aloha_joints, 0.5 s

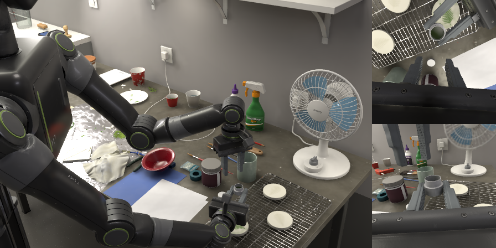R joints 31 -9 36 102 -54 60, 614 90 127, 43 90 -1, 90 -43 0, 30. L joints 41 -3 73 1 -112 120, 601 135 180, 0 -1 -100, -95 -31 0, 41. Torso joints 804. Camera 462 -904 945, 0 87 -50, 100 -3 -5
[0.716, -0.053, 1.267, 0.024, -1.952, 2.095, 0.37, 0.548, -0.158, 0.621, 1.777, -0.943, 1.051, 0.28, 0.804]

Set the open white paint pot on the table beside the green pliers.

[0.769, -0.131, 1.080, -0.030, -1.814, 2.225, 0.37, 0.546, -0.159, 0.623, 1.776, -0.943, 1.052, 0.00, 0.804]
